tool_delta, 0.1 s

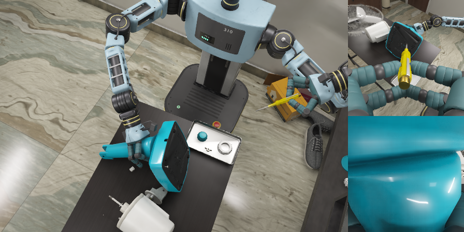R -39 1074 391, 36 53 -76, -49 -59 -64, 16, tips 19 -19 108, 19 14 112, -19 15 129, -19 -9 107. L 363 807 484, -86 47 -19, -27 -10 96, 6, tips 19 10 107, 19 -12 107, -19 -5 108, -19 4 108. Camera 1157, 4 88 47, 100 -5 0

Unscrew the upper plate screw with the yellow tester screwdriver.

R499499500500500501485t500511491i500487490m500493499r500516469 L500498498501500506494t500487489i498519483m500520480r500480480
